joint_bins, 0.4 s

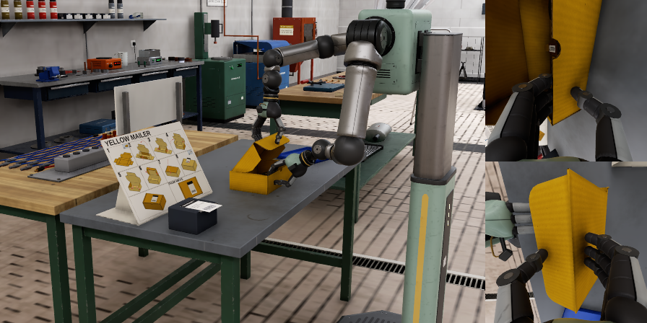R joints 81 12 -94 84 -75 -5 158, 516 27 189, -2 15 -99, 100 4 -1, 59, tips 0 -39 145, 23 37 147, 0 37 147, -23 37 147. L joints -2 23 -66 102 58 -38 15, 457 80 53, 82 -1 -58, -58 -1 -82, 11, tips 0 16 144, 23 -13 146, 0 -12 145, -23 -10 146. Torso joints 877. Base. Camera -502 2035 661, 48 -85 -24, -87 -49 0

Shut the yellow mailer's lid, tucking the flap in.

124 123 121 128 132 111 133 120 128 128 128 128 128 128 128 128 128 128 128 128 128 128 128 128 128 128 128 0 128 128 128 128 128 128 128 128 128 128 128 128 128 128 128 128
